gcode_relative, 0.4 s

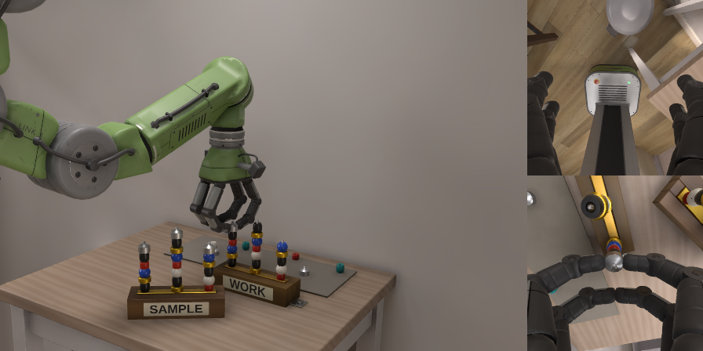R 322 -497 919, 0 0 -100, -55 83 0, 14, tips 19 -15 130, 18 14 130, -18 6 127, -18 -7 127. L 459 -10 987, 0 0 -100, 0 -100 0, 126, tips 18 74 147, 18 -74 147, -18 -74 147, -18 74 147. Base. Camera -658 -377 1253, 96 -18 -23, -18 -98 3

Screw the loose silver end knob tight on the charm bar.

T1 G91 G1 X2.7 Y-12.6 Z0.2 A0.0 B0.2 C-41.3 S0.0
T1 M100 (thumb) -0.5 -3.6 2.4
T1 M100 (index) 0.0 5.1 3.5
T1 M100 (middle) 0.0 3.8 2.7
T1 M100 (ring) 0.0 -4.7 2.2
